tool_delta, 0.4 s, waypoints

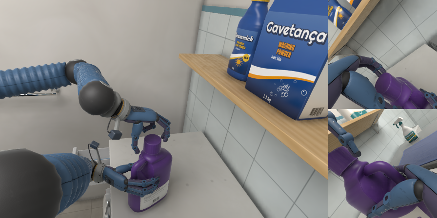R -16 523 516, 86 1 52, 52 7 -85, 83, tips 9 7 146, 24 103 142, 6 107 142, -10 109 137. L -10 402 501, 23 97 13, -86 26 -45, 81, tips 15 7 143, 24 -89 142, 6 -90 142, -9 -31 70. Camera 675, 4 48 88, 100 -8 0

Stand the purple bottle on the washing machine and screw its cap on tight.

R500499500500500500485t506553495i497460496m500476498r500489501 L499500500500499500492t500498500i500508501m500508500r500500499
